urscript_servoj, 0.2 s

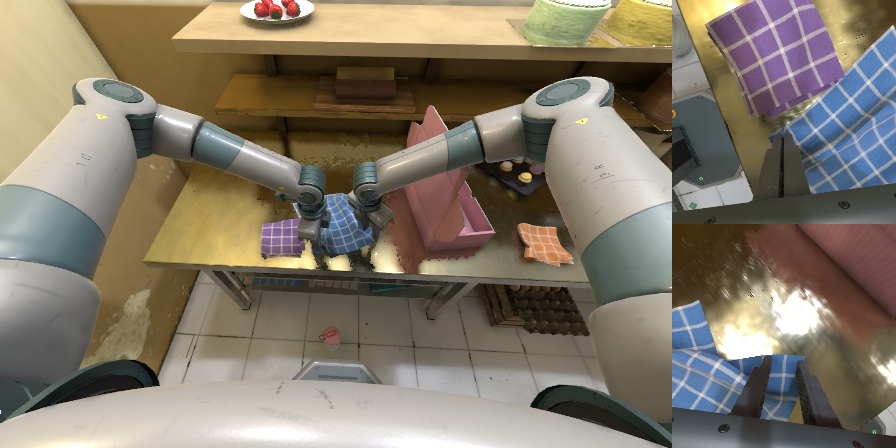R joints 90 16 -124 100 74 -64 -43, 579 -86 15, 13 -14 -98, -72 -70 0, 35. L joints 88 22 -121 108 -102 61 170, 514 83 19, -1 0 -100, 99 -16 -1, 2. Torso joints 782. Base. Head 3 54. Camera 129 4 677, 58 3 -81, 5 -100 0
servoj([1.5714, 0.2707, -2.1627, 1.7460, 1.2914, -1.1228, -0.7524]) # right
rq_move(186) # right
servoj([1.5419, 0.3839, -2.1042, 1.8860, -1.7833, 1.0655, 2.9754]) # left
rq_move(251) # left
set_torso([0.782])
set_base([0.000, 0.000, 0.0000])
set_head([0.0498, 0.9482])

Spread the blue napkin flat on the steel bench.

servoj([1.5692, 0.2729, -2.1649, 1.7474, 1.2884, -1.1209, -0.7516]) # right
rq_move(198) # right
servoj([1.5424, 0.3838, -2.1040, 1.8858, -1.7823, 1.0657, 2.9741]) # left
rq_move(255) # left
set_base([0.000, 0.000, 0.0001])
